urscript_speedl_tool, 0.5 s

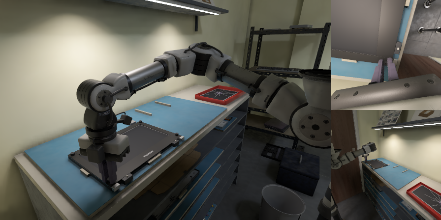R -154 335 383, -1 100 0, 96 1 -28, 11. Base. Camera 376, -1 36 93, 100 2 0

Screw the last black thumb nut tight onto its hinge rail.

speedl(in_tool([0.000, -0.002, 0.000, -0.01, 0.01, -0.13]), a=5)
rq_move(206)
set_base([0.000, 0.000, 0.000])
